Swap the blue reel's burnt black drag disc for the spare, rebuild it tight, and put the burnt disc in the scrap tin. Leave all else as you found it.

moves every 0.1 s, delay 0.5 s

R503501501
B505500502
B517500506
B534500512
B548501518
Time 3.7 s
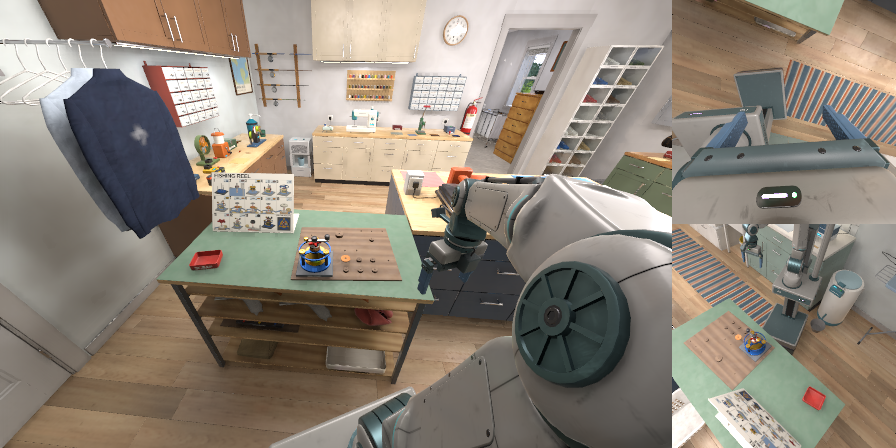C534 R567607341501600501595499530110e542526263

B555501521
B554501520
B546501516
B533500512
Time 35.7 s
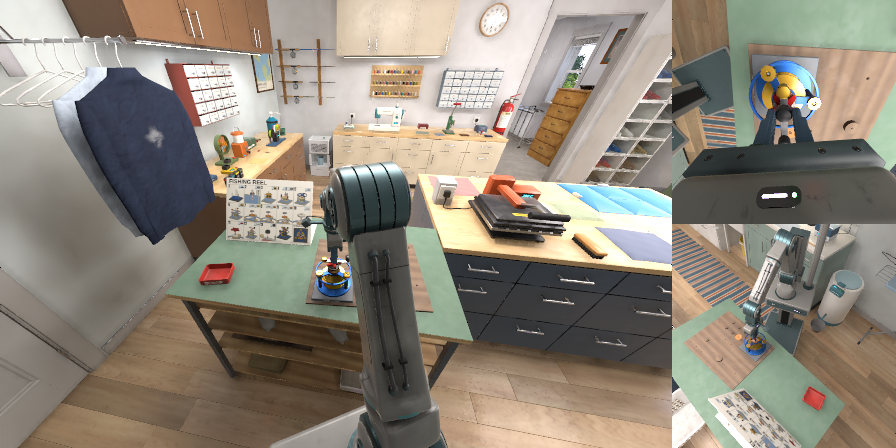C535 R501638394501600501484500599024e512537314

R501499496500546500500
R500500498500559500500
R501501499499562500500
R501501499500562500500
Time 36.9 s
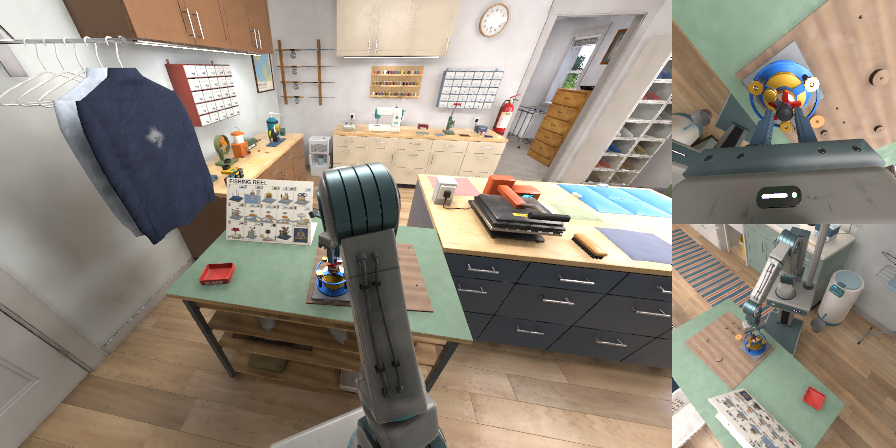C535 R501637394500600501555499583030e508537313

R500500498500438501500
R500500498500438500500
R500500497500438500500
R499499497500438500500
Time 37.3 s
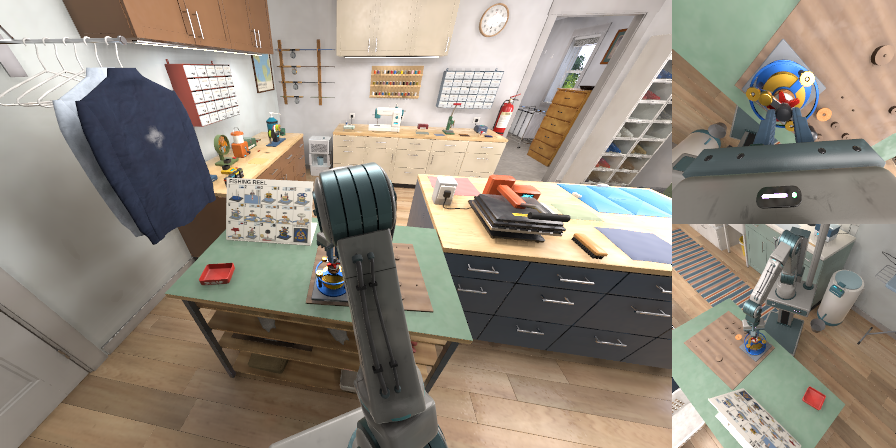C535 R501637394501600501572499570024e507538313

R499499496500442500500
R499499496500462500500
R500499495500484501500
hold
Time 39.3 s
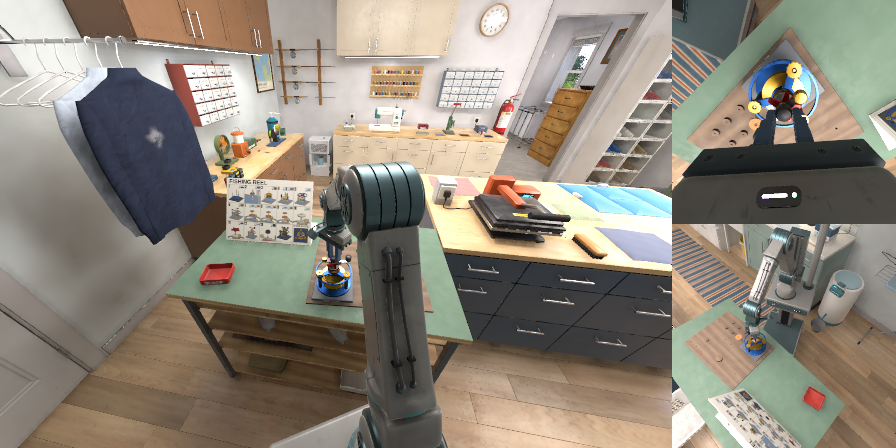C535 R501638395501600501427500568026e516537315

R501501499499562500500
R501501499500558500500
R501501499500538500500
R501500499500511500470e491507508
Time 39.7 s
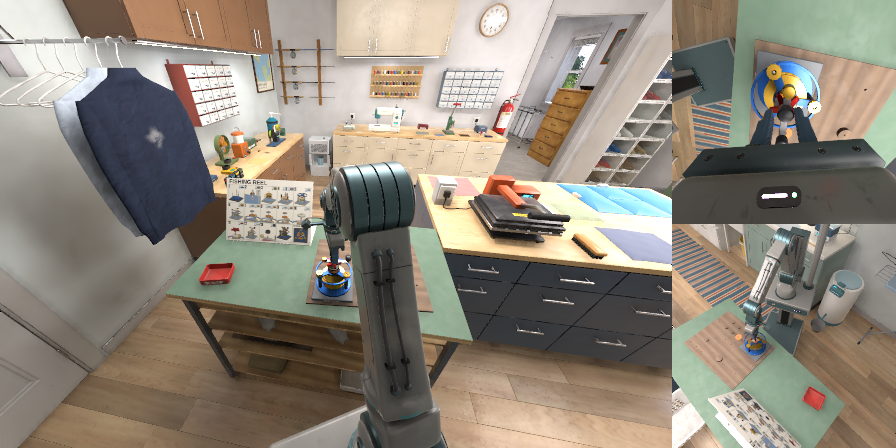C535 R501637394500600501492499600030e513537314

R501500499500478500500
R501500499500453500500
R501500499500440500500
R500500498500438500500
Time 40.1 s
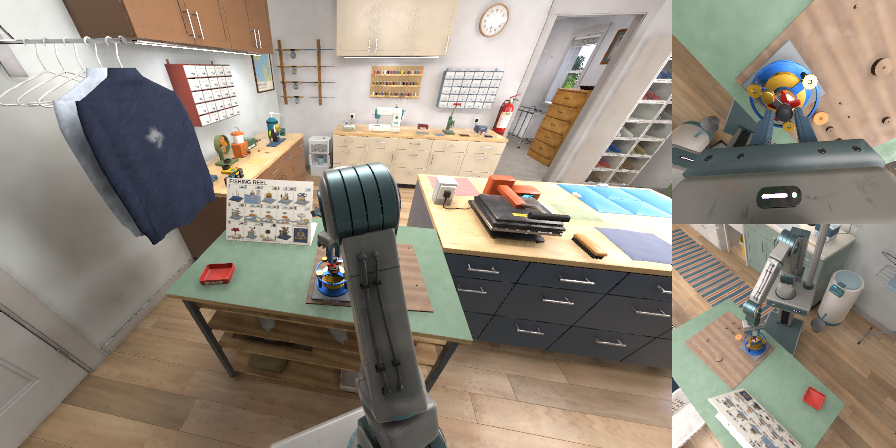C535 R501638394500600500571499571030e508538313

R500500498500438501500
R500500497500438501500
R500500497500438500500
R500499496500442500500
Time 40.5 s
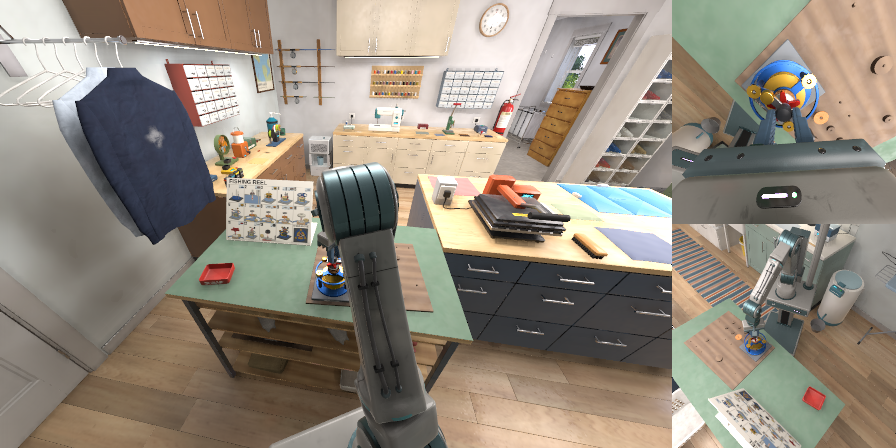C535 R501637394501600500557499582024e508537313

R500499496500462500500
R500499496500488501515e497505508
R501500495499522501506
R501500497500547500500
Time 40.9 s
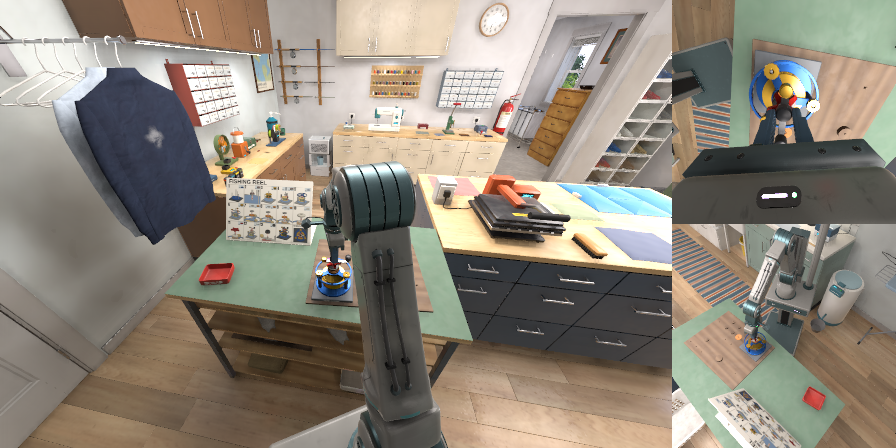C535 R501637394501600501473500596024e514537314

R501501499500559500500
R501501500500562500500
R502501499499562500500
R501501499499562500500
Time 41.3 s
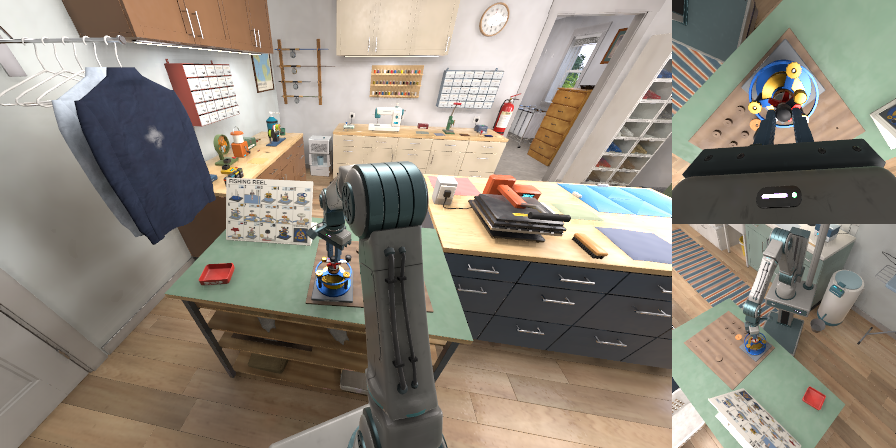C535 R501637394501600501427500569035e517537314

R501501499500562500500
R501500499500558500500
R501500499500537500500
R501501499500511500470
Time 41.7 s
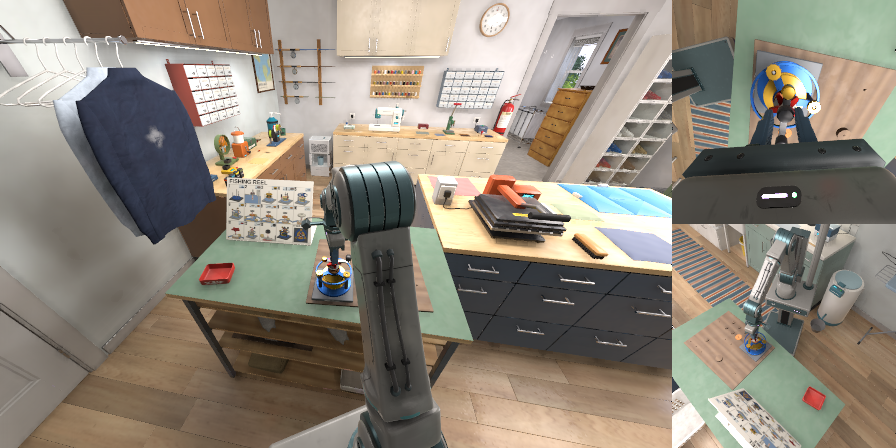C535 R501637394500600501493499600030e512537314

R501501499500478500500
R501500499500454500500e503504510
R501500499501441500500
R500500498501438500500
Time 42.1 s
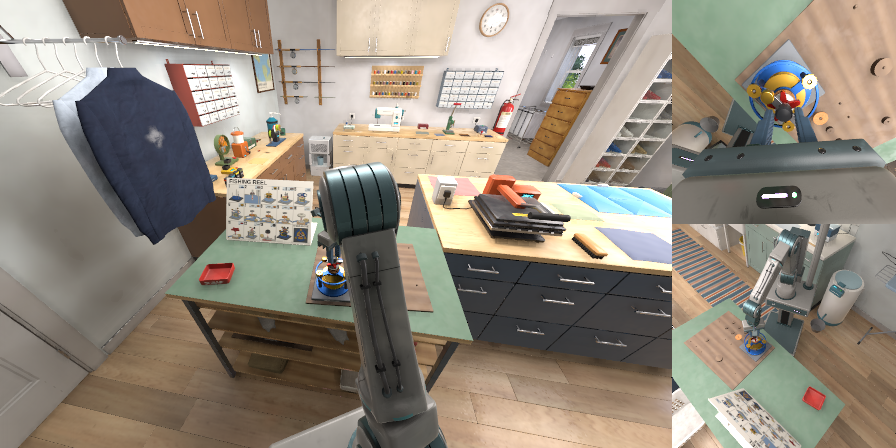C535 R501637394500600500564499577030e508537313

R500500498500438500500
R500500497500438500500
R500500497500438501500
R500500496500442501500
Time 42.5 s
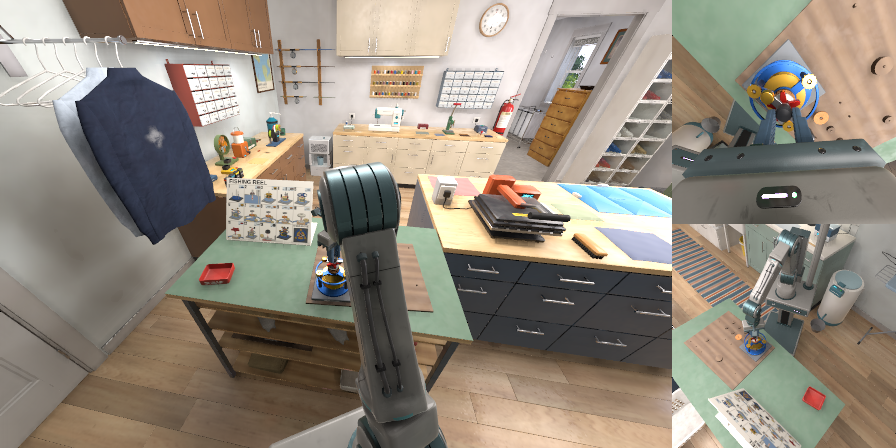C535 R501637394500600500556500583023e509537313

R500500496500462501500
R500500496500484501500
hold
hold
